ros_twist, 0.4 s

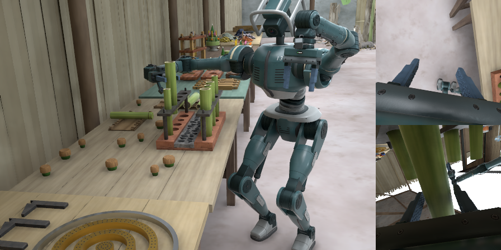R 489 -293 1023, 26 96 -1, -96 26 -1, 60. L 585 379 1075, 18 -2 -98, 3 -100 2, 77. Base. Camera 1745 952 1350, -70 -65 -30, -67 74 -5

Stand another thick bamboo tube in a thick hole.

right_twist: {linear: {x: -0.002, y: 0.001, z: 0.092}, angular: {x: 0.00, y: 0.00, z: 0.00}}
right_gripper: {position: 0.060}
left_twist: {linear: {x: 0.000, y: 0.000, z: 0.000}, angular: {x: 0.00, y: 0.00, z: 0.00}}
left_gripper: {position: 0.077}
cmd_vel: {linear: {x: 0.000, y: 0.000}, angular: {z: 0.000}}
